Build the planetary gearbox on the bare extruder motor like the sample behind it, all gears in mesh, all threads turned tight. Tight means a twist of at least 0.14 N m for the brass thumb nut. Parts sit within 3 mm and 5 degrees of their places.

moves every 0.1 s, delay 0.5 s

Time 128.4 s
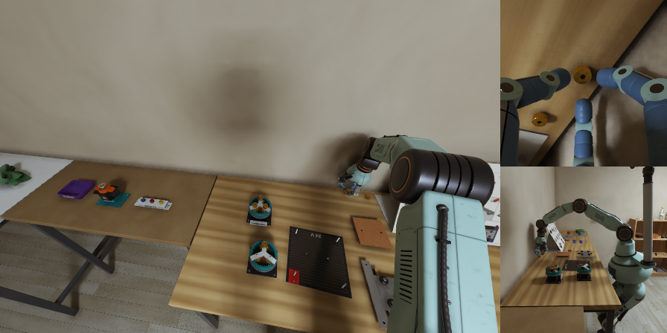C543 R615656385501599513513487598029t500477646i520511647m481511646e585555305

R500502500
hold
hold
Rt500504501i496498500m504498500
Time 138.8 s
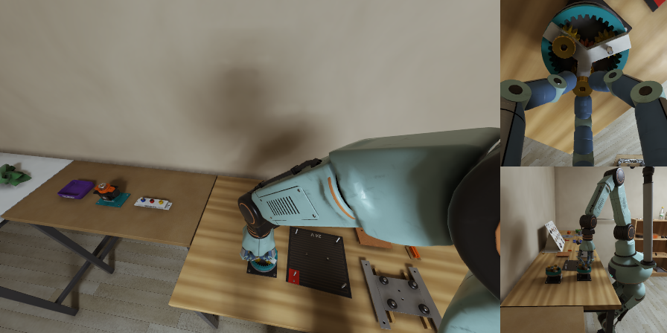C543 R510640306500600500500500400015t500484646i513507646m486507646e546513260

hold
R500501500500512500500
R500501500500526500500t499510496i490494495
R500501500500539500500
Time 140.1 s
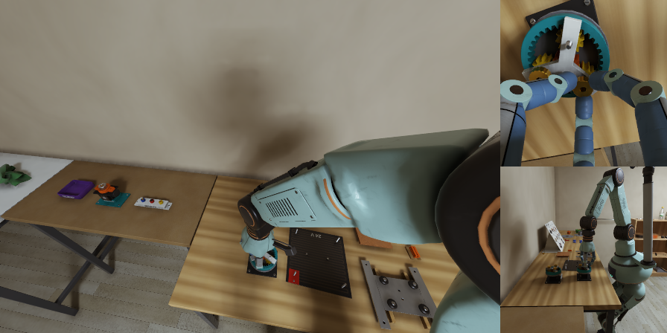C543 R509641306500600500413500451015t500484646i513507646m487508646e546513261

R500501500500555500500
R500501501500554501500
R500501501500555501500
R500501500500555500500
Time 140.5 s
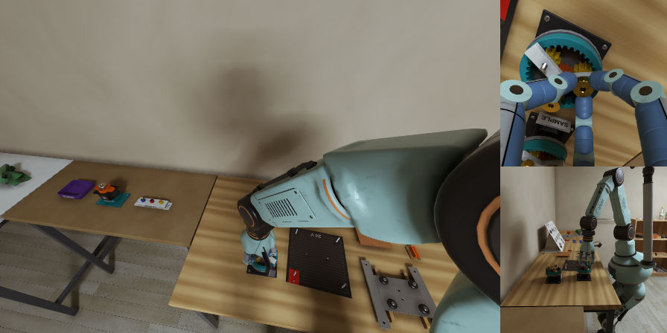C543 R509641306500600500405500530015t500485646i513507646m487508646e545513261

R500501500500556500500
R500501500500554500500
R500501500500554500500
R500501500500555500500
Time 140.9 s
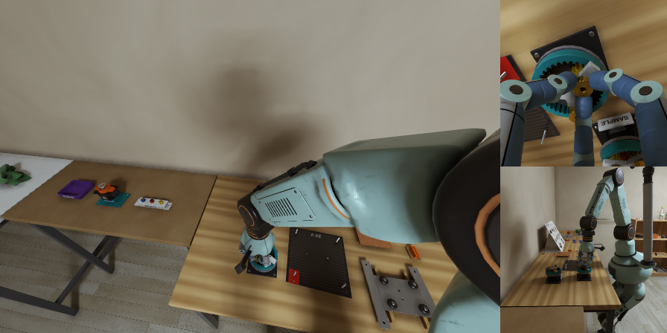C543 R509641306500600500456500590015t500484646i513507646m487508646e545513262

R500501500500555500500
R500501500500555500500
R500501500500555500500
R501501500500555500500
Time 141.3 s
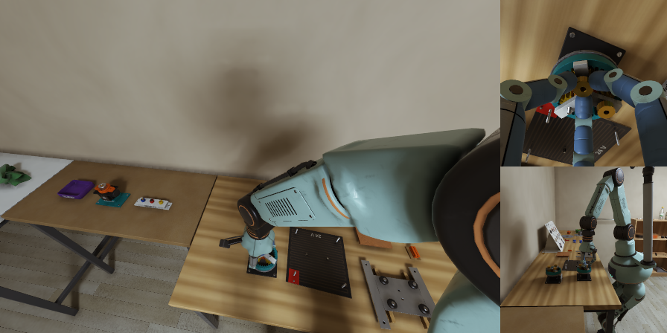C543 R509641306500600500536500593015t500484646i513507646m487508646e545513262

R500501500500555500500
R500501500500552500500
R500501500501544500500
R500500500501534500500
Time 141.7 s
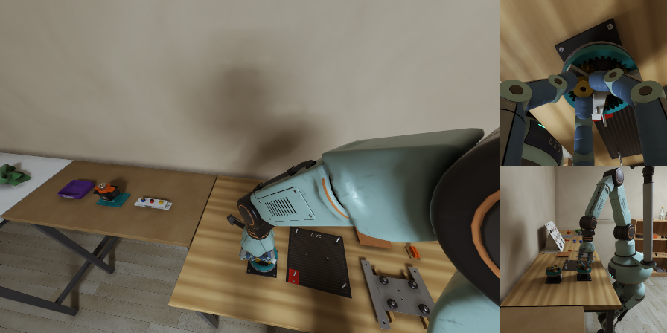C543 R509641306500600500593500537015t500484646i513507646m487508646e545514262

R500500500500519500500
R500501500t499510495i489495494m511491493
hold
hold
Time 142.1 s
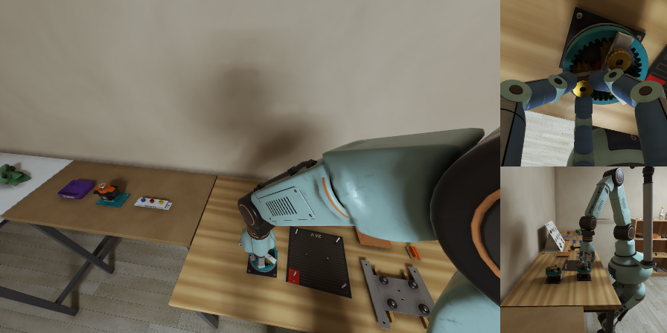C543 R510641306500600500592500460015t500484646i513507646m487508646e545514262

Rt500505498i495497498m506495497
R500500500t500500501i500499500m500500501
Rt500498500i502501500m498501500
Rt500498500i502501500m498501500
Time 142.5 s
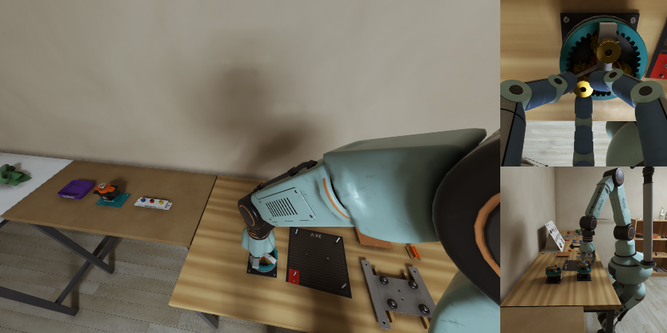C543 R510641306500600500580500440015t500484646i513507646m487508646e545513261

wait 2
R500500500500495500500i501501500m499501500
R500499500500486500500
R500499500500473500500i501501500
R500499500500458500500t500499500i501501500
R500499500500448500500
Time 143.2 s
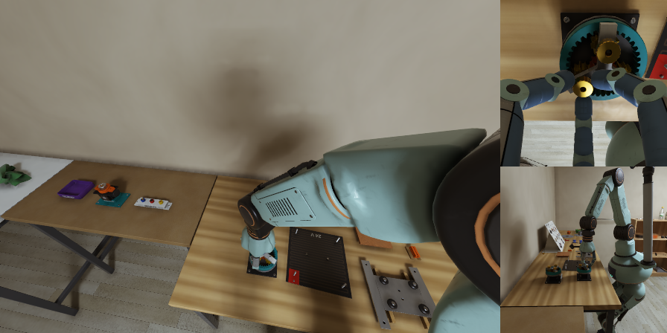C543 R510641306500600500580500440020t500482646i515508647m484509647e546513261

R500499500500445500500
R500500500500444500500
R499500500500445500500
R499500500500445500500
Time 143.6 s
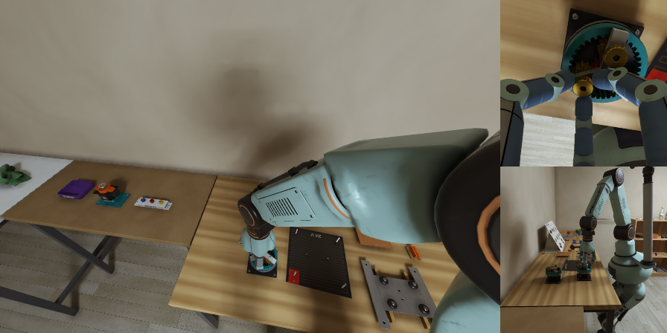C543 R510641306500600500594500467021t500482646i516509647m484510647e546513261

R500500500500444500500
R500500500500444500500
R500500500500445500500
R500500500500445500500
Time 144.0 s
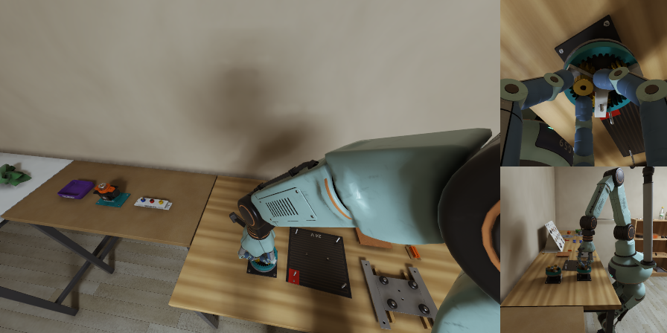C543 R510641306500600500589500546023t500481646i517509647m484510647e546513261

R500500500500445499500
R500500500500445499500
R500500500499444500500
R500500500499445500500
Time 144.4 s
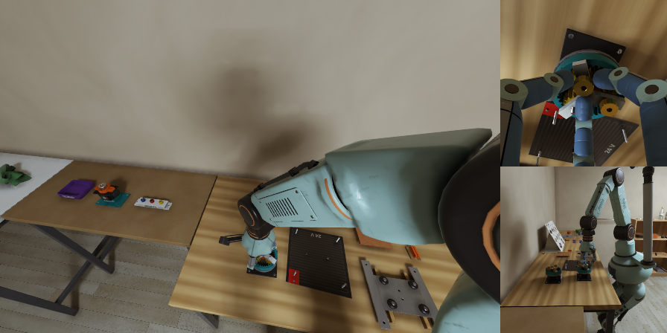C543 R509641306500600500525500597023t500481646i517509647m484510647e546513261

R500500500500445500500
R500500500500444500500
R500500500500444500500
R500500500500445500500
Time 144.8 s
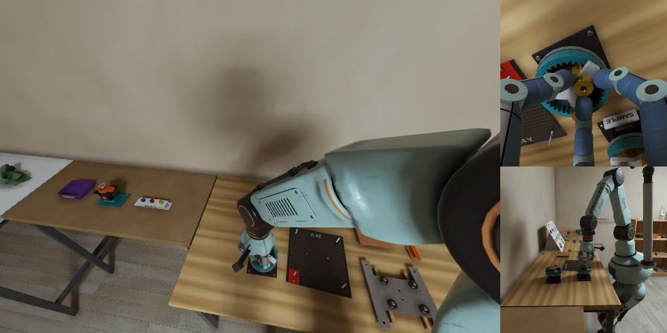C543 R509641306500600500445500584023t500481646i517509647m484510647e546513261

R500500499500445500500
R501500499500445500500
R500500500500444500500
R500500501500444500500
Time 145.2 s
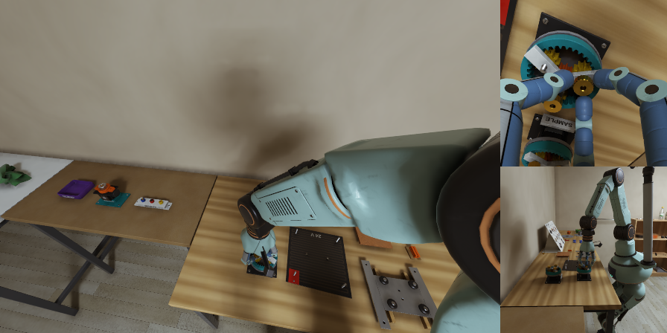C543 R509641306500600500401500515023t500481646i517509647m484510647e546513261

R500500500500445500500
R500501500500452500500
R500501500501464500500
R500501500501478500500
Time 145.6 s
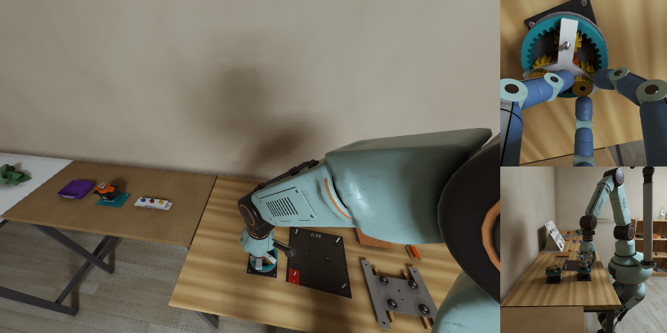C543 R510641306500600500422500437023t500481646i517509647m484510647e546513261

R500501500500490500500
R500501500
hold
hold
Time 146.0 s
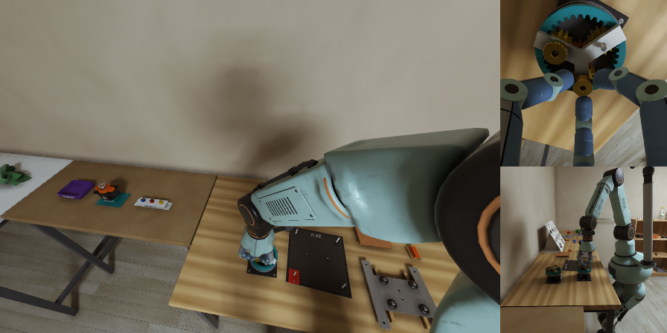C543 R509641306500600500486500401023t500481646i517509647m484510647e546513261

R500501500500502500500t500505500i495498500m505497500
R500501500500503500500
R500500500500505500500t500505500i495497500
R500500500500509500500t500501499i498499499m502498499
R500500500500517500500t500505497i493496496m507495496
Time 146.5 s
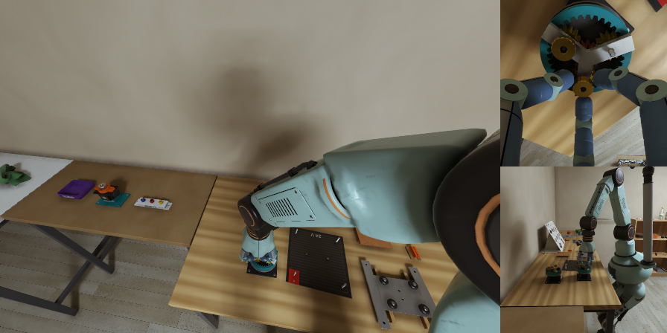C543 R510641306500600500500500400023t500481646i517509647m484510647e546513261

R500500500500526500500t500509495i488493493m512492493
R500500500500538500500t500512494i486492491m514491491
R500500500500548500500t500511495i486493492
R500500500500552500500
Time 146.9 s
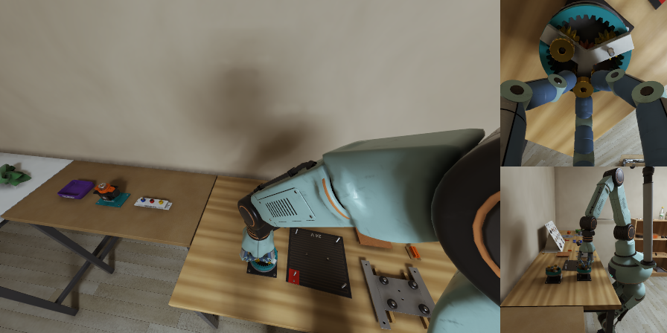C543 R510641306500600500495500400017t500483647i514508647m486509648e545513261

R500500500500553500500i487493493
R500499500500553500500
R500499500500553500500
R500500500500554500500
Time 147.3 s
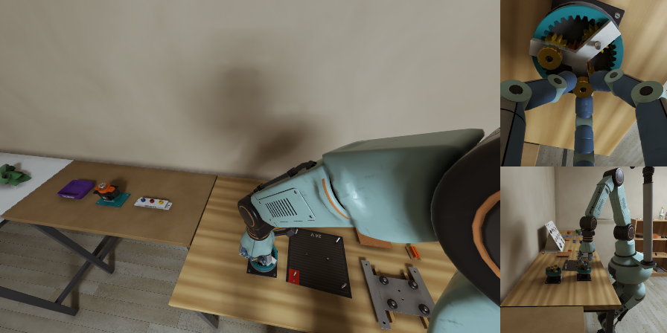C543 R509641306500600500457500410015t500484646i513507646m487508647e545513262

R500500500500553500500
R500499500500553500500
R500499499500553500500m512491493
R500499499500554500500
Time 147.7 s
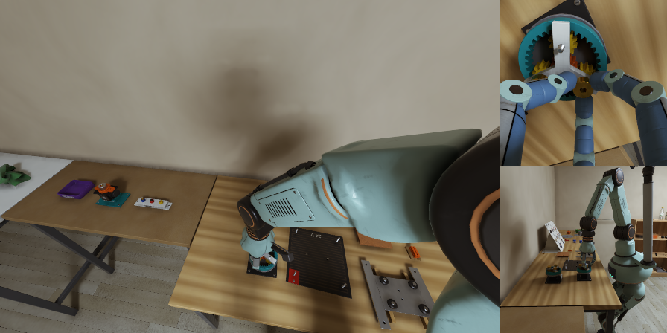C543 R509642306500600500406500467015t500484646i513507646m488508646e545514262

R500499500500554500500
R500500500500553501500
R500500500500553501500
R500499500500553500500m513490492
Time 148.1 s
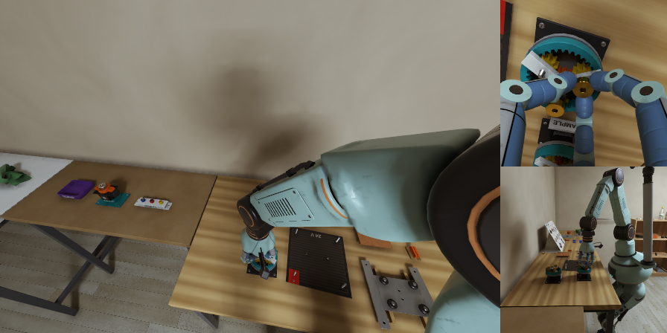C543 R509642306500600500411500545015t500484646i513507646m488508646e545514262

R500499500500553500500
R500499500500554500500
R500499500500554500500
R500500500500554500500
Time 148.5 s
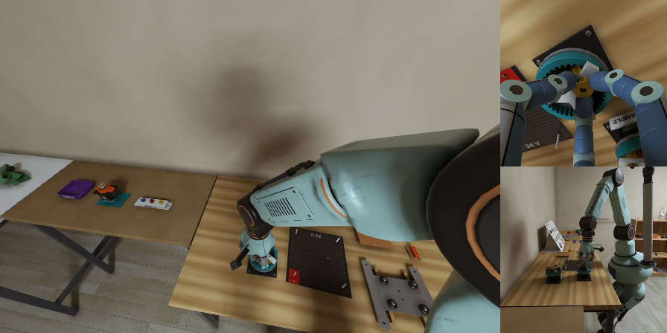C543 R509642306500600500471500596015t500484646i513507646m487508647e545514262

R500499500500554500500
R500499500500554500500
R500499500500553500500
R500499500500553500500
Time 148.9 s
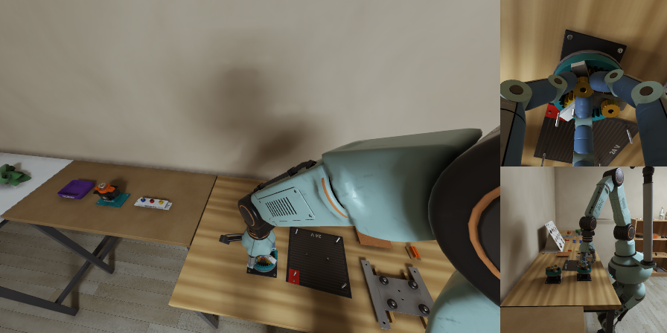C543 R510642306500600500548500588015t500484646i513508646m487508647e545514262

R500499500501552500500
R500499500501544500500
R500499500500532500500
R500499500500518500500
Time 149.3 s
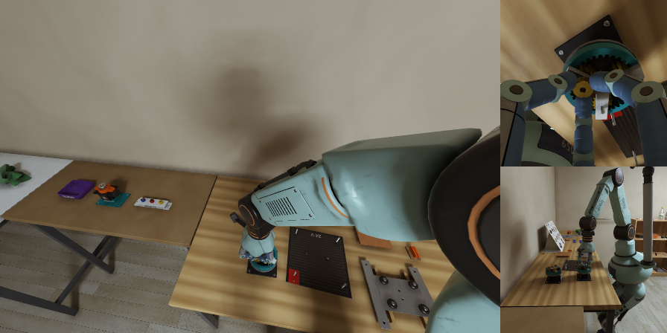C543 R510642306500600500597500526015t500484646i513508646m487508647e545514262

hold
hold
hold
hold
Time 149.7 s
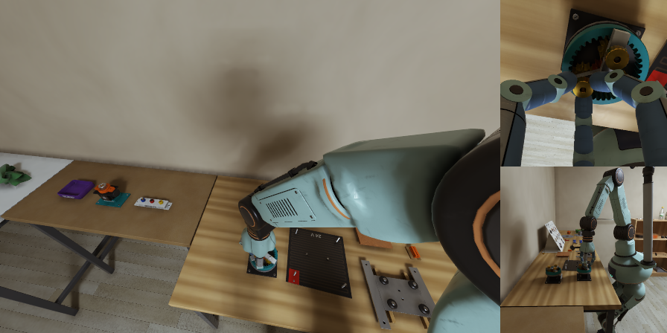C543 R510642306500600500588501453015t500484646i513508646m487508647e546513262

hold
hold
hold
R500498501t500505498i494496497m507495497
Rt500499500i499500500m501500500
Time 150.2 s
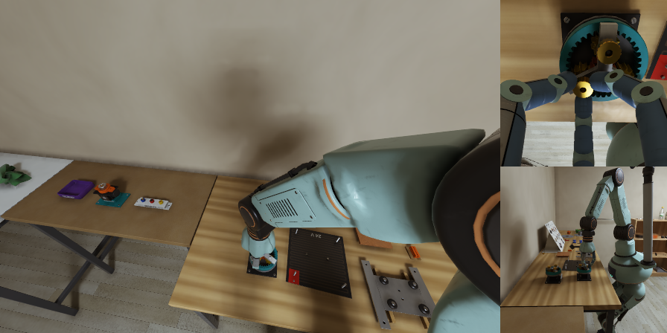C543 R510642306500600500580500440015t500484646i513508646m487507647e546513262

Rt500498500i502501500m498501500
Rt500497500i502501500
Rm499500499
Rt500499500
R500500499499495500500t500501500
R500499499499487500500
R500498500500473500500i501500500m499501500
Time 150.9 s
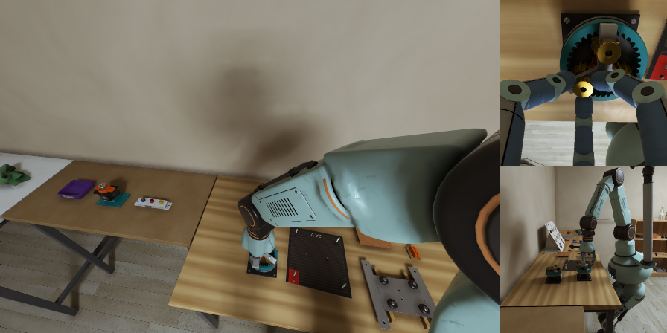C543 R510641306500600500580501440019t500482646i514509647m485509648e546513262

R500498500500457500500t500499500
R500499500500448500500
R500500500500445500500i501501500
R500500500500445500500
R500500500500444500500
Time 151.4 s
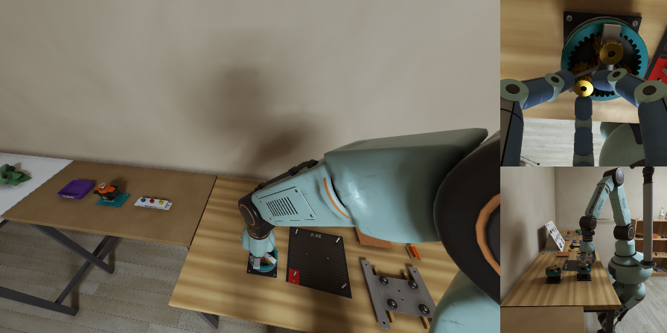C543 R510641306500600500585500447020t500482646i515509647m484509647e546513261

R500500500500445500500
R500500500500444500500
R500500500500445500500
R500500500500445500500
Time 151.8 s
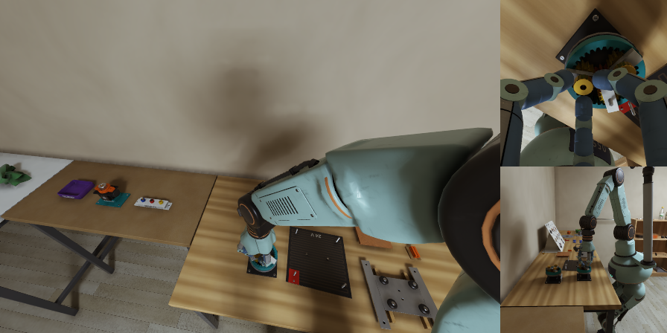C543 R510640306500600500599500516022t500481646i516509647m483510647e546513261

R500500500500444500500
R500500500500445500500
R500500499500444500500
R500500499500444500500
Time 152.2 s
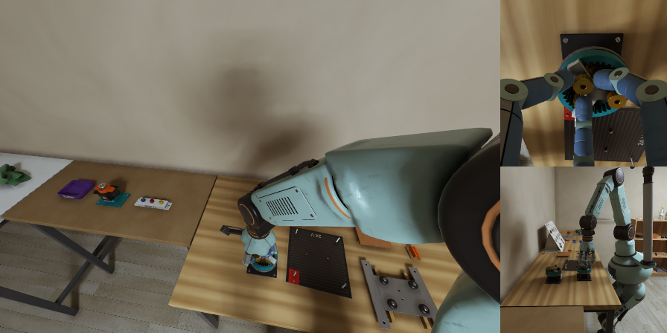C543 R510640306500600500554500584023t500481646i517510647m483510647e546513261

R500500500500445500500
R500500500500444500500
R500500500500445499500
R500500500500445499500
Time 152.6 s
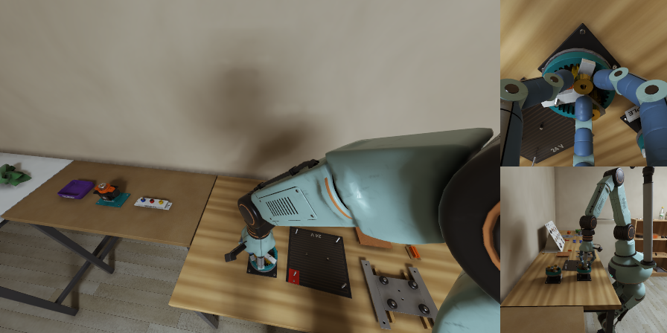C543 R510640306500600500474500597023t500481646i517510647m483510647e546513261

R500500500500445500500
R500500500500444500500
R500500500500444500500
R500500500500445500500
